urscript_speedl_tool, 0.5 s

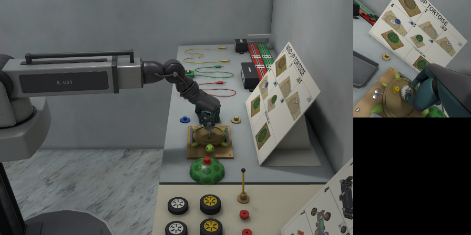R 80 668 1070, 0 100 0, 99 0 -11, 0, tips 15 35 122, 16 63 122, 6 33 76, -8 30 69, -17 31 61. Base. Camera 744, -2 51 86, 100 5 0

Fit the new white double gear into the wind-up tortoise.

speedl(in_tool([0.000, 0.000, 0.010, 0.00, 0.00, 0.00]), a=5)
rq_move(255)
set_thumb([0.000, 0.000, 0.000])
set_index([0.000, 0.000, 0.000])
set_middle([0.000, 0.000, 0.000])
set_ring([0.000, 0.000, 0.000])
set_little([0.000, 0.000, 0.000])
set_base([0.000, 0.000, 0.000])
